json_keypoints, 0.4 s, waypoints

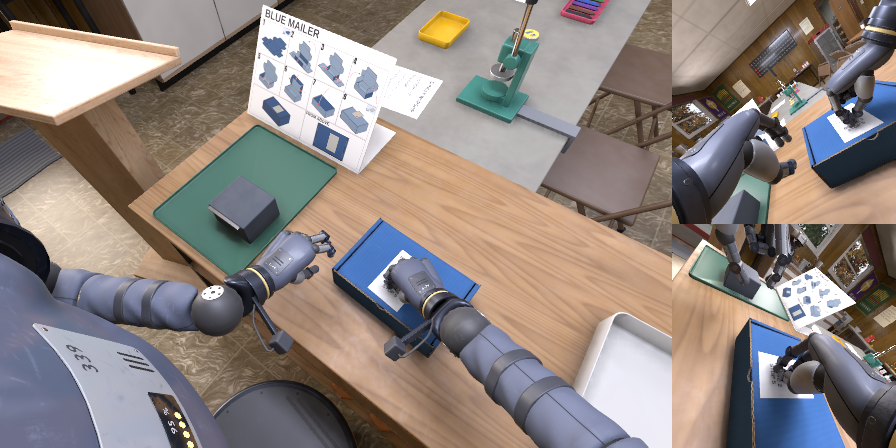R 475 11 90, 10 26 -96, 33 90 28, 0, tips 15 51 121, 25 54 125, 3 46 123, -10 43 55, -22 43 50. L 387 132 160, 53 5 -85, -85 -8 -53, 26, tips 15 -26 124, 24 -67 125, 7 -67 125, -10 -40 66, -21 -39 60. Base. Camera 213 -135 794, 34 41 -85, 73 -68 -4
{"right": {"points": [463.4, -20.3, 205.0, 472.0, 1.6, 86.9, 478.6, 19.6, 92.4], "thumb": [15.1, 50.7, 121.3], "index": [24.7, 54.3, 125.3], "middle": [3.0, 46.1, 122.7], "ring": [-9.8, 43.4, 54.5], "little": [-22.3, 42.6, 49.7]}, "left": {"points": [324.2, 126.1, 262.0, 367.8, 129.9, 147.9, 406.9, 133.5, 172.4], "thumb": [14.6, -25.9, 124.0], "index": [23.7, -67.2, 125.4], "middle": [6.7, -67.2, 125.1], "ring": [-10.1, -39.9, 66.0], "little": [-21.3, -39.0, 59.8]}, "base": [0.0, 0.0, 0.000]}

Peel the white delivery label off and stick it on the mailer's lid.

{"right": {"points": [446.9, -22.9, 202.8, 454.9, -1.2, 84.7, 461.6, 17.2, 90.2], "thumb": [14.2, 45.5, 122.3], "index": [24.5, 53.3, 125.6], "middle": [4.8, 49.4, 124.8], "ring": [-9.9, 42.5, 57.8], "little": [-21.2, 40.6, 53.5]}, "left": {"points": [324.6, 124.4, 261.2, 368.0, 128.9, 147.0, 407.3, 132.5, 171.6], "thumb": [14.4, -26.0, 124.0], "index": [23.7, -67.0, 125.4], "middle": [6.7, -66.8, 125.2], "ring": [-10.2, -40.1, 65.8], "little": [-21.1, -39.0, 59.8]}, "base": [0.1, 0.0, 0.000]}
